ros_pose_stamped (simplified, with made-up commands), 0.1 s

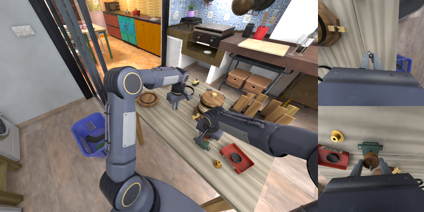R 464 -10 101, 27 -5 -96, 17 99 0, 49. L 535 210 143, 0 0 -100, -85 53 0, 12. Base. Camera 44 42 657, 62 36 -70, 50 -86 0
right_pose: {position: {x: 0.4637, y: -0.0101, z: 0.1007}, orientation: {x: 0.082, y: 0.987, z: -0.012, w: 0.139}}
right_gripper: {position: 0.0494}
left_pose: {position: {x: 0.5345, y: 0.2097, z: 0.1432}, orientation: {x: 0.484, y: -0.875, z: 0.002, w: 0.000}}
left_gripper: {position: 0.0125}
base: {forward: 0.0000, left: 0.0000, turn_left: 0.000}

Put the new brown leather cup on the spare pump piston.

right_pose: {position: {x: 0.4637, y: -0.0101, z: 0.1009}, orientation: {x: 0.083, y: 0.987, z: -0.011, w: 0.140}}
right_gripper: {position: 0.0674}
left_pose: {position: {x: 0.5345, y: 0.2096, z: 0.1433}, orientation: {x: 0.484, y: -0.875, z: 0.002, w: 0.000}}
left_gripper: {position: 0.0000}
base: {forward: -0.0002, left: -0.0001, turn_left: 0.000}
